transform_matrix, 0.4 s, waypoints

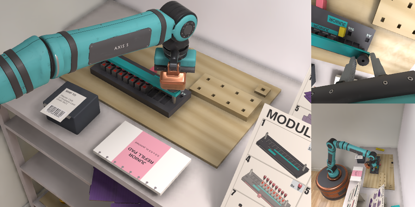R 767 -235 923, 0 0 -100, 46 -89 0, 35. Camera -61 -721 1820, 59 39 -71, 55 -84 -1
matrix: 0.887 0.462 0.000 0.767 0.462 -0.887 0.002 -0.235 0.001 -0.002 -1.000 0.923; gripper: 0.035

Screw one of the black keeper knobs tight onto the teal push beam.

matrix: 0.116 0.993 -0.006 0.767 0.993 -0.116 0.001 -0.235 0.000 -0.006 -1.000 0.925
